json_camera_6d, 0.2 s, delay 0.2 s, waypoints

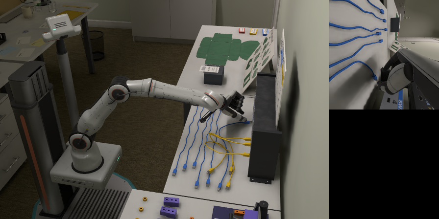R 394 29 1917, 79 51 35, -2 -55 83, 23, tips 21 36 177, 22 98 178, 9 62 105, -14 57 94, -30 56 85. Base. Camera 1144, -3 -83 -55
{"arm": {"position": [0.394, 0.029, 1.917], "rotation": [-0.617, 0.661, 0.427, -0.016, -0.553, 0.833], "gripper": 0.023, "thumb": [0.021, 0.036, 0.177], "index": [0.022, 0.098, 0.178], "middle": [0.009, 0.062, 0.105], "ring": [-0.014, 0.057, 0.094], "little": [-0.030, 0.056, 0.085]}, "base": [0.000, 0.000, 0.000]}

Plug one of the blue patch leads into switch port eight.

{"arm": {"position": [0.406, 0.040, 1.924], "rotation": [-0.619, 0.655, 0.433, -0.013, -0.561, 0.828], "gripper": 0.012, "thumb": [0.022, 0.043, 0.177], "index": [0.022, 0.090, 0.178], "middle": [0.009, 0.062, 0.105], "ring": [-0.014, 0.057, 0.094], "little": [-0.030, 0.056, 0.085]}, "base": [0.000, 0.000, 0.000]}
